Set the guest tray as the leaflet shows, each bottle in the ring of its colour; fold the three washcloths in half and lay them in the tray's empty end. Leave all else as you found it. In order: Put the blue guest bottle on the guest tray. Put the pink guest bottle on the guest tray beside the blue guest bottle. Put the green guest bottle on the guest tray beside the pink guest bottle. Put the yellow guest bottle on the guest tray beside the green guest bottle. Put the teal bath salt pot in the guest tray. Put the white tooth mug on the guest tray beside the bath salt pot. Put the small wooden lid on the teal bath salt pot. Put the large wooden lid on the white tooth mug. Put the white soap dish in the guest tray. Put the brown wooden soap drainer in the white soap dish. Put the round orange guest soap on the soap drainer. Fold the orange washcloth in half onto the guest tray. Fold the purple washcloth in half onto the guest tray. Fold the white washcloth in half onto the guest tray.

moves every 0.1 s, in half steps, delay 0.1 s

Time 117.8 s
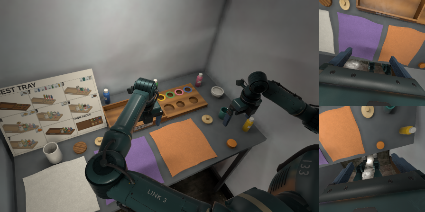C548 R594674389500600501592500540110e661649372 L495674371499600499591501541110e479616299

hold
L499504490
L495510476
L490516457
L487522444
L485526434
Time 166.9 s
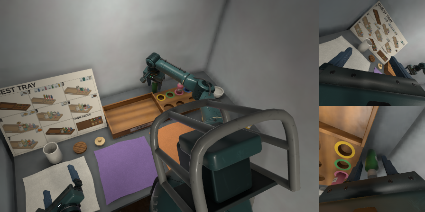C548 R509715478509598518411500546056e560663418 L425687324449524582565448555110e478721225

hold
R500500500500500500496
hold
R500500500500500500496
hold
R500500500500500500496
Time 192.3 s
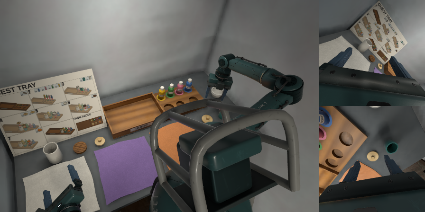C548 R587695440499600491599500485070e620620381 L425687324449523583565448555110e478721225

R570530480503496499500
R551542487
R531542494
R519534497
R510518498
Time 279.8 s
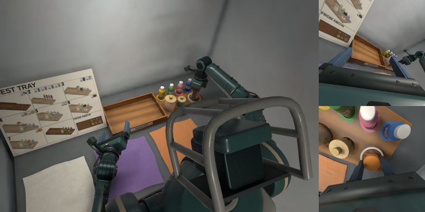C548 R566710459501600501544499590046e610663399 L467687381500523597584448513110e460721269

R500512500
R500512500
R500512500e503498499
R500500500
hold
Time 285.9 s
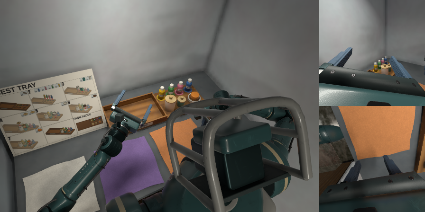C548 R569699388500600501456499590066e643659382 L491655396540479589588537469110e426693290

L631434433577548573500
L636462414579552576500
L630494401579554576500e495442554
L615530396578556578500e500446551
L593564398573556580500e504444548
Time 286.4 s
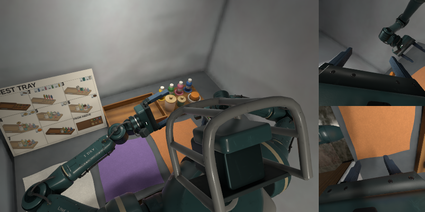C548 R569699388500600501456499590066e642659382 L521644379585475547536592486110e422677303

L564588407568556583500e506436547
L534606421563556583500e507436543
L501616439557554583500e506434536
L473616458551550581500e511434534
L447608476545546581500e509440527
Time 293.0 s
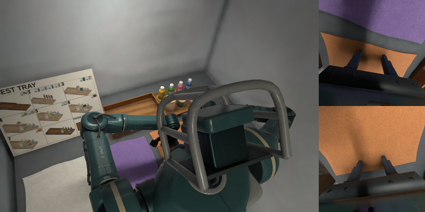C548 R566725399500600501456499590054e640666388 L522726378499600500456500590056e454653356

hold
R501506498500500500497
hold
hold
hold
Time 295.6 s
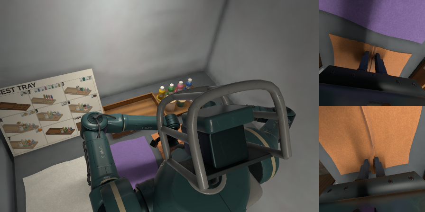C548 R566725399500600501456499590018e640666388 L523726378500600500456500590018e454653356

R502506501500500500496
L499506502499500502496
R502506501498500499497
L498506499500500500497
R502506501500500500497
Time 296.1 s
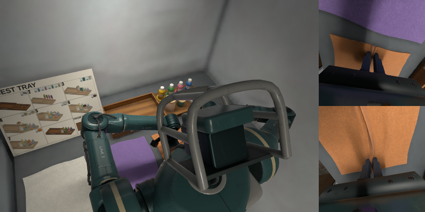C548 R566725399500600501456499590009e640666388 L523726378499600500456500590011e454652356

L498506499500500500497
hold
hold
R502506501498500499497
hold
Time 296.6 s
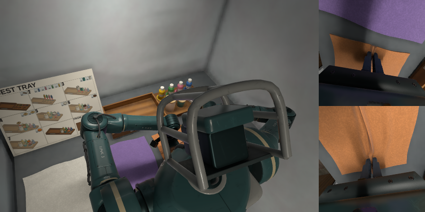C548 R566725399499600501456499590007e640666388 L523726378499600500456499590007e454652356

R501506503501500498500
hold
hold
R501506503500500500505
hold
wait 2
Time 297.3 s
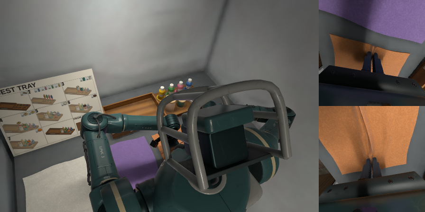C548 R566725399500600501455499590006e640666388 L523726378499600500456499590007e454652356

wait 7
R501494503 L497496501
R502480501 L497482501
R502466501 L500466500
R502454501500500500505 L500454500
R502446501 L500448500
R500444500 L500444500
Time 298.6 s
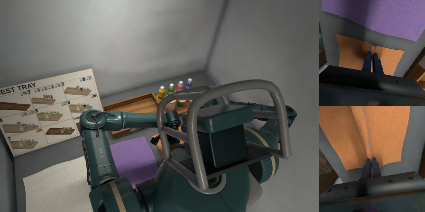C548 R566720399500600501456499590005e640664389 L523721378499600500456500590006e453649356

R500444500 L500444500
R500444500 L500444500497500501500
R500444500 L500444500
R497446501 L500444500
R491448501 L491446501
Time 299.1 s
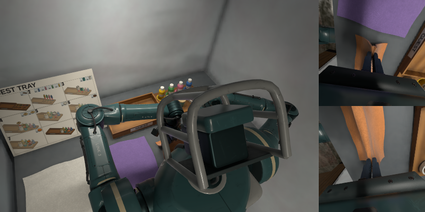C548 R566704399500600501456499590005e640660390 L523705378499600499456500590006e453641355

R480452501 L482450502
R464466504 L467464503
R454480504e449502541 L454478504
R445492505e444494541 L445492503
R443498504e446488537 L444498503
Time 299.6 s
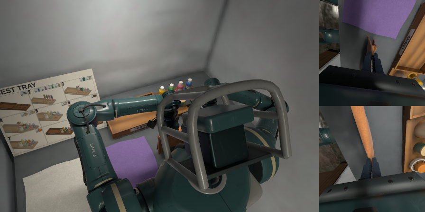C548 R559693399500600500456499590005e631660397 L516694379499600499456500590006e447636352

R443502504e447486534 L443502504
R445500505e448484530 L443500504
R445500505e447482527 L443500504
R443500504e442488525 L443500504
R443500504e440494523 L443500504500498500500
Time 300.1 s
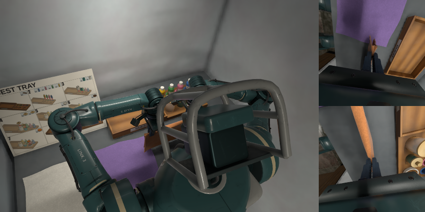C548 R544693401500600500456500590005e617656406 L502694379499600499456500590006e436637345

R445500505e442490519 L443500504
R445500505e447482517 L443500504
R445500503500500500500e448486515 L445500503
R450500503e451492512 L450500503
R456500503 L456500503
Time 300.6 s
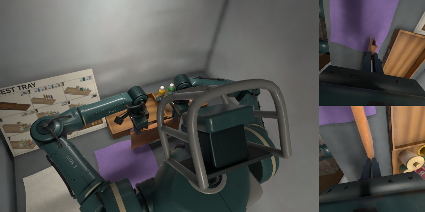C548 R530693402500600500456500590005e602653411 L487693380499600499455501589006e427638337

R467500503 L467500503
R478502502 L476500502
R489500502 L487500501
hold
hold
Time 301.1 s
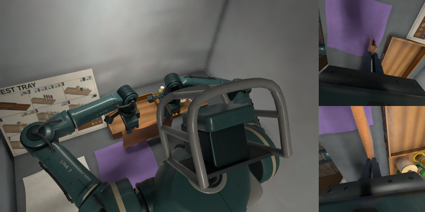C548 R522693402500600500456500590005e594653413 L479694381499600499455501589006e423638332

hold
hold
hold
hold
hold
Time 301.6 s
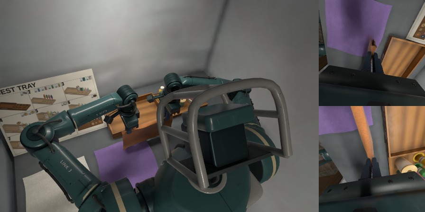C548 R522693402500600500456500590005e594653413 L479694381499600499455501589006e423638332

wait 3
R498492506502500501500 L497492508502500501500
R493482512 L493482512
R490472522504500501500 L489472519504500501500
R486468527506500502500e491470501 L487468525506500502500e504492501
R484468532506500502500e491458501 L484468532506500502500e508484503
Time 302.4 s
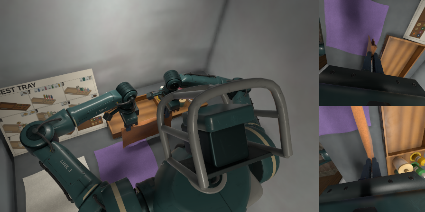C548 R521690405499600501456498590005e594651413 L478690383499600500455499589006e423637332

R482470536506500502500e489468500 L482470538505500504500
R480478542508500503500e489480500 L480476544507500505500
R479486546509500503500 L479486546509500505500
R476494549509500503500 L476494549509500503500
R476498549509500505500 L476498549509500503500
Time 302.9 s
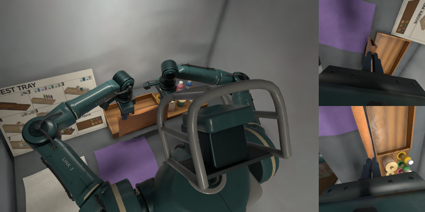C548 R516684413497600507456493590005e591644413 L473684392496600505455494589006e426633334

R478500549509500505500 L476502549508500503500
R478500549509500503500 L478502549507500505500
R476500547509500503500 L476500549509500505500
R476500549509500503500 L476498549509500503500
R478500549507500505500 L476500547509500503505
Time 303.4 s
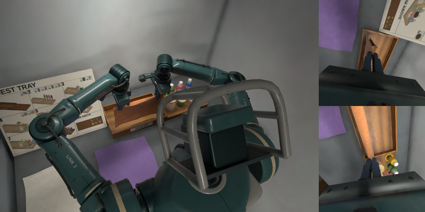C548 R510683427494599514456484589005e586644413 L466684406492599512456486589006e429634337

R478500549507500505500 L476500549509500505500
R478500549509500503500 L478500549509500505500
R476500547509500503500 L476500549509500505500
R476498547509500503500 L476500547509500503500
R476500549509500505500 L476500549509500503500
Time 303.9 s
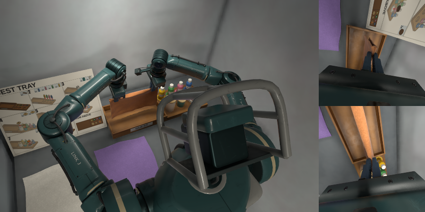C548 R503683440490597521457477587005e580644413 L460684418489598519457478587007e432635341

R478504549509500505500 L478504547509500503500
R478510547509500505500 L476510547509500505500
R481522540509500503500 L481522540509500505500
R484532531508500503500 L484532532508500503500
R490538522508500503500 L490538522508500503500
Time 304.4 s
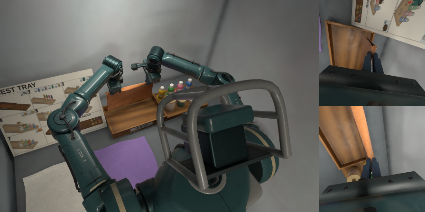C548 R498685452487595528458469585005e574646412 L454686430486596526457471586006e437637345

R493536514 L493536514
R497528509504500501500 L495528509503500503500
R498520506 L496520505504500501500
R499510504502500501500 L499510504
hold
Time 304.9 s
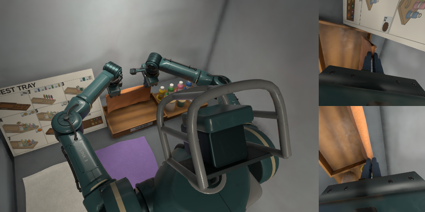C548 R496694456485594531458466584005e573650412 L452694434484594529458467584006e437642347

R500500500 L500500500
hold
hold
hold
hold
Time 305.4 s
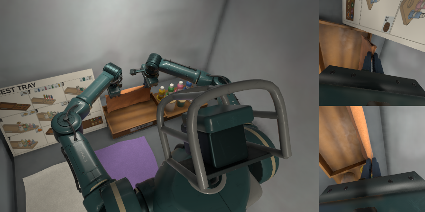C548 R496694456485594532458465584005e573650412 L452695434484594530458466584006e437642346

hold
hold
hold
hold
hold
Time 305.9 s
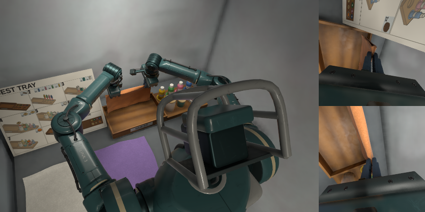C548 R496694456485594532458465584005e573650412 L452695434484594530458466584006e437642346

hold
hold
hold
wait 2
R501504498 L501504498
R501510496499500502500 L501510496
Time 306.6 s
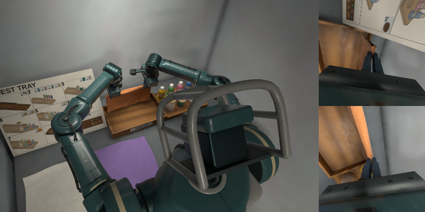C548 R496694456485594532458465584005e573650412 L452695434484594530458466584006e437642346

R503516491 L503514491
R507516486 L506514485
R509512482 L508512479
R510510478 L510510478
R511510476 L510510478
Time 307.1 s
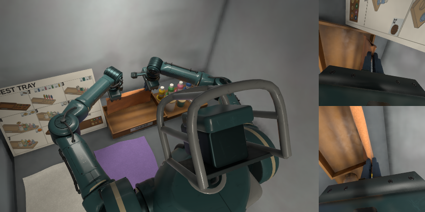C548 R497697453484594531459465584005e576652412 L453698431484594530458466584006e435643345

R513510477 L510510478
R512512479 L510510478
R510514478502500501500 L510512478502500501500
R510514480 L510514480
R510514480502500501500 L510514480501500503500
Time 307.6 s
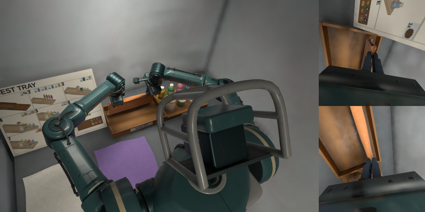C548 R500700447484593532459464584005e581654413 L456700425484594530458466584006e431643342

R510516480 L510514480
R510516480502500501500 L510516480502500501500
R509516482 L509516482
R509514482502500501500 L509516482502500501500
R509516482 L509516482
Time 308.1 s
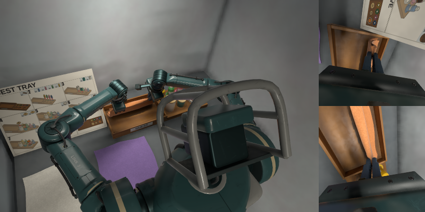C548 R502704442483593533459463583005e585656413 L458704420483593531458464584006e429645340

R510516480502500501500 L510516480502500501500
R509518482e515502499 L509518482502500501500
R508518484 L509518482
R508518484502500501500 L508518484502500501500
R509518482 L508518484
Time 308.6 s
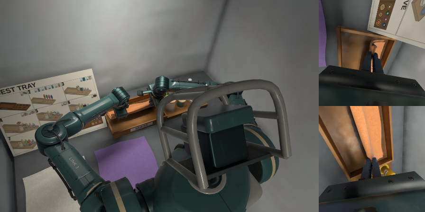C548 R504708438483592534459462583005e588658413 L461708416483593533459463583006e427646338

R508518484 L506520483502500501500
R508520484 L508520484
R508522484502500501500 L508520484501500503500e497500497
R508520484 L508520484
R507520486 L507520486502500501500
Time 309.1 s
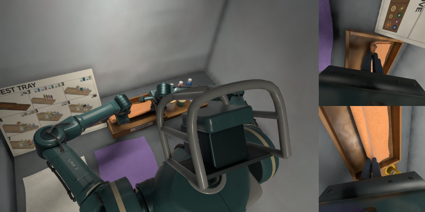C548 R506714433483592535459461582005e591660412 L463714411482592533459462583006e426648337

R506522485 L505522487
R504520489 L504520489
R505516491 L506516489
R505514493 L503514491
R504512495 L502510494
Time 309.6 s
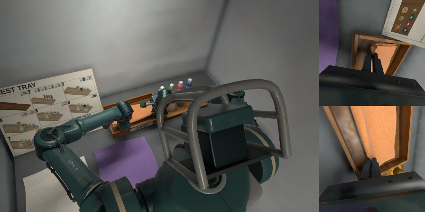C548 R508719430482592536459460582005e592663412 L465719408482592534459461583006e425650336

hold
hold
hold
R500500500500500500515 L500500500500500500515
L500500500500500500514
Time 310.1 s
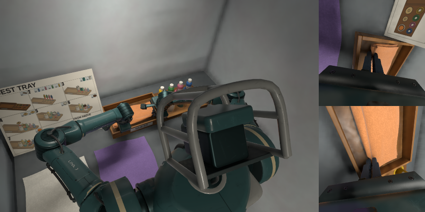C548 R508720429482592535459460582005e593664411 L465720407482592534459461583006e425651336

hold
hold
hold
hold
R501494498 L501494498
R502488494 L504488495
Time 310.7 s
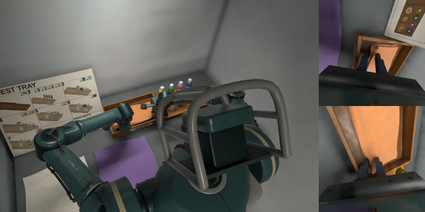C548 R509720429482592535459460582020e593664411 L465720407482592534459461583020e425651336

R505482491 L505482491
R506478489 L506478489
R505476487 L506476489
R506476485 L507476486
R508476484498500499500 L506478483
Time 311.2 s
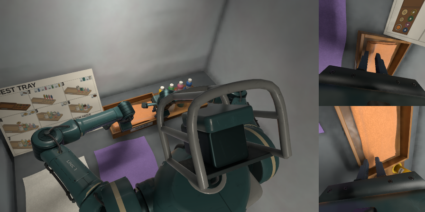C548 R510715426482592536459460582020e594662412 L467715405482592534459461583020e424648335

R508476484 L506478483
R509476482 L508478484498500499500
R509478482498500499500 L508478484
R507480486 L507478486498500499500
R505482487 L507482488498500499500
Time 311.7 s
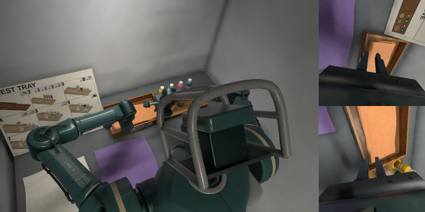C548 R512709422483592534459461583020e596659412 L469709400482592534459462583020e423645333

R504486489 L506488489
R505492493499500497500 L505492493
R501496496 L501494496
hold
R500500500
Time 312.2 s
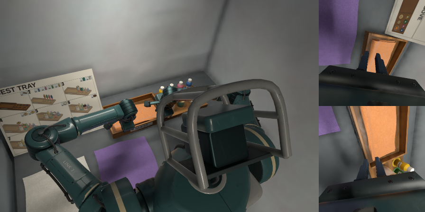C548 R513706420483593534459462583020e596658412 L470706398482593533459463583020e423644333

hold
R501500498500500500536 L501500498498500499536
R499500480494500498500 L498500482494500498500
R496500458487502495500 L496500464489500494500
R494502436482502491500e471496504 L492502442482502491500
R493502421480502490500e464496504 L489502426478502490500
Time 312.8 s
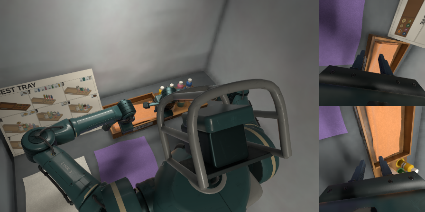C548 R513706414486595528459468585044e594658412 L469706393485595528458468585045e421643331

R488506412480502490500 L487506414478502490500
R483508408480502490500 L482510410480504490500e469496446
R479514407484502492500 L478514411482504491500e467502439
R478514409485504494500 L475514412485502494500e469508435
R478516411487504495500 L475516412487502495500e469510429
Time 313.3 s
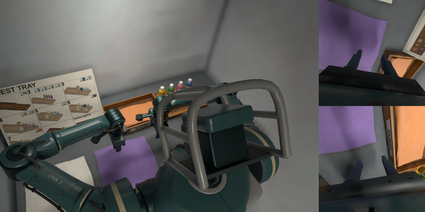C548 R509708391494599513459486590056e582659412 L465709371494599511458487590056e413644318

R478516411487502495500 L474518414487502495500e473506428
R477522413485502494500 L475524416485504494500
R479532418486502493500 L478532421485504494500
R485546443 L483546447491502497500
R491556471 L491556473
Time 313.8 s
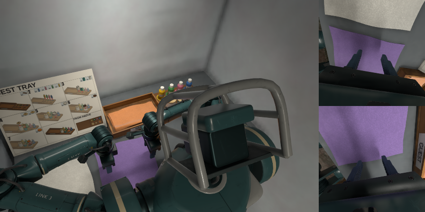C548 R503715369499600501460499592056e567665409 L459715349499600500461500592056e407647299

R497552490 L497550490
R501538498 L499536497
R500518500 L500518500
hold
hold
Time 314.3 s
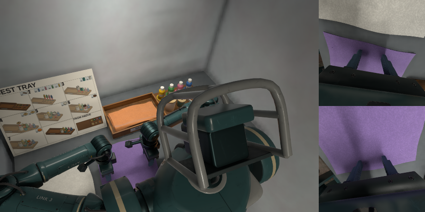C548 R502724366499600501460499592056e565671407 L459725347499600499461501592056e407652297

R500500500
hold
R500502500 L500502500
R500504500 L500504500
R500506500 L500506500
R500508500 L500506500
R500508500 L500506500
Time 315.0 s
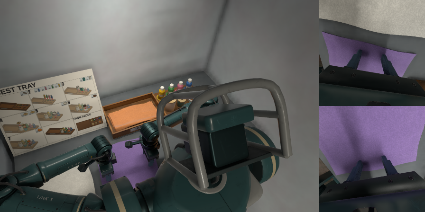C548 R502725366499600501460499592056e565672407 L459725347499600499461500592056e407652297

R500506500 L500506500
R500506500
hold
hold
R500506500
hold
L500506500
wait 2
R500506500500502500495 L500504500500500500495
hold
R500506500500500500495 L500506500500500500495
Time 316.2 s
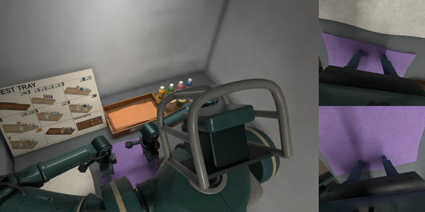C548 R502726366499600501461499592053e565672407 L459726347499600499461500592056e407652297

L500504500500500500495
R499506502500500500495
L500506500500500500495
R499504502500500500495
L498504499499500497495
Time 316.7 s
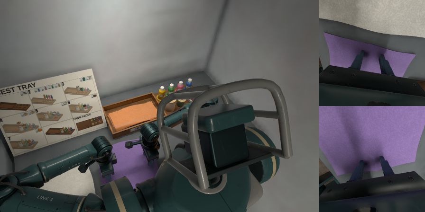C548 R502726366499600500461499592045e565672407 L459726347499600499461500592044e407652297

R499506502500500500495
L497506501500500500495
R500506500500500500495
L500504500500500500495
R500506500500500500495
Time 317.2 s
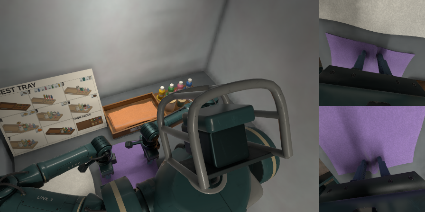C548 R502726366499600500461499592032e566672407 L459726347499600499461500592035e407652297

L500506500500500500495
R499506502500500500495
L498506499500500500495
R500506500500500500495
L498504499498500499495
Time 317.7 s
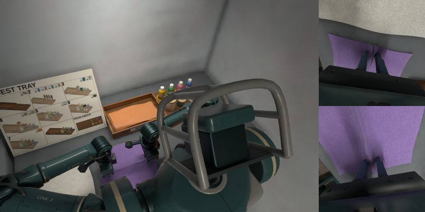C548 R502726366499600500460499592024e566672407 L459726347499600500461500592022e407652297

R502506501500500500495
L500506500500500500495
R499506502500500500495
L501506498500500500496
R499506502501500498497
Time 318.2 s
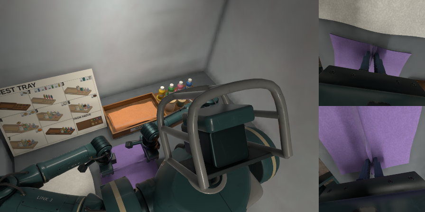C548 R502726366499600500460499592012e566672407 L459726347500600500461500592014e407652297

L500506500498500499497
R502506501500500500497
L498504499500500500497
hold
hold
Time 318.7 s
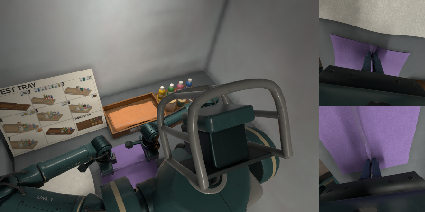C548 R502726366499600501460499592006e566672407 L459726347500600499461501592007e407652297

R502506501499502497497 L501506498
R502506501499502497505
R502506501500500500505
hold
hold
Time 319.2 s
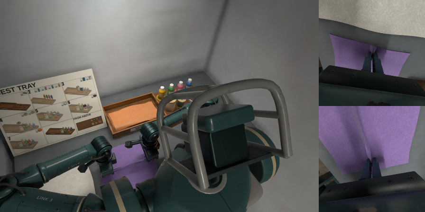C548 R502726366499600500461499592005e566672407 L459726347499600500461500592006e407652297

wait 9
R502496501 L499496497
R502482501 L501482498
R501466498499500497500 L500466500
R501454498 L500454500
R500448500 L500448500
